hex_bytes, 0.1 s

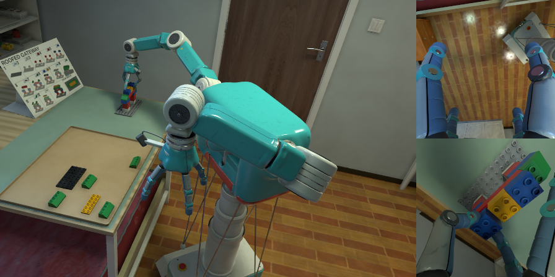R -310 813 1670, 1 100 -1, -99 1 17, 25, tips 0 -18 122, 98 0 107, 0 20 122, -98 0 107. L -3 522 566, 0 100 -1, -47 0 88, 126, tips 0 73 123, 73 0 123, 0 -73 123, -73 0 123. Base. Camera 1702, 8 55 83, 99 -14 0

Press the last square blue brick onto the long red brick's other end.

80D80380C800800800EAD800800800800800800800800800800800800800800800800800800000800800800800800800800800800800800800800800800
